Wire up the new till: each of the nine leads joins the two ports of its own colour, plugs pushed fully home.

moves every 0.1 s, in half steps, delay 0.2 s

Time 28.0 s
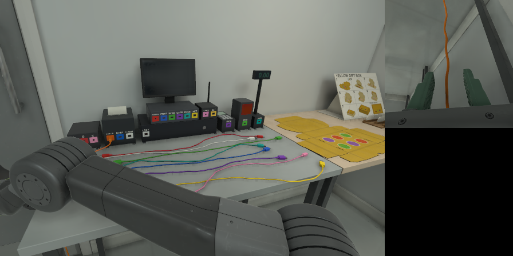C523 R382628378533584543421500561040e444552320

R515522509
R510512503
R504502499
hold
R502498499500500500460
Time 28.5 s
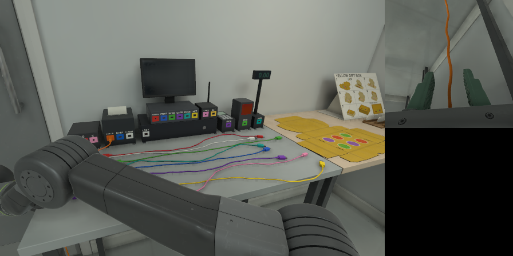C523 R385633380534584543421500561040e444552321

hold
hold
hold
hold
hold
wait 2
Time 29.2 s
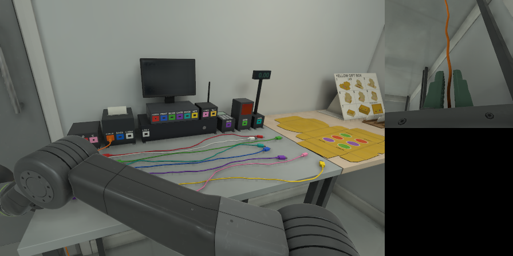C523 R385633380534584543421500561004e444552321

hold
hold
hold
R502494499
R499482498
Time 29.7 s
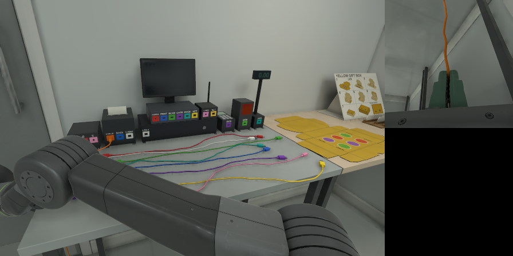C523 R385633380534584543421500561003e444552321

R498464497
R493438495
R491420492
R491412492
R491408495
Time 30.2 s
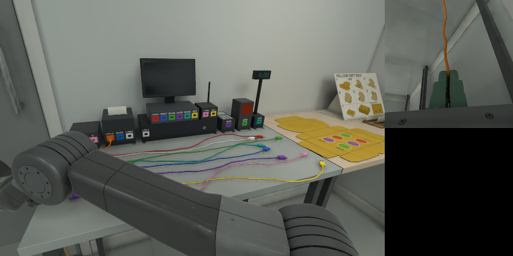C523 R384626380533584543421500561003e445548321

R495408497
R499406498
R504406499
R508406501
R514404505
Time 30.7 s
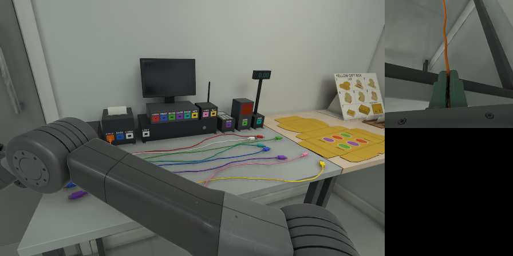C523 R381602379533584543421500561003e446541319

R518406506
R525410509500502500500
R531416511
R540422515
R548428516500502500500
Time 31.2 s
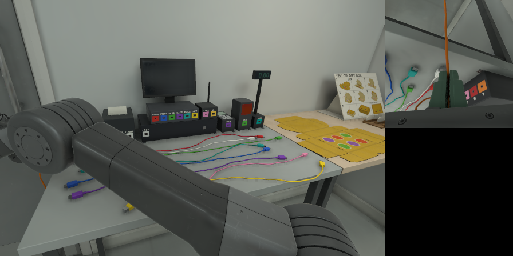C523 R385575381534584543421500562003e451529320

R552432518498502501500
R553434519498502501500
R556436520
R559440520498502501500
R560448522
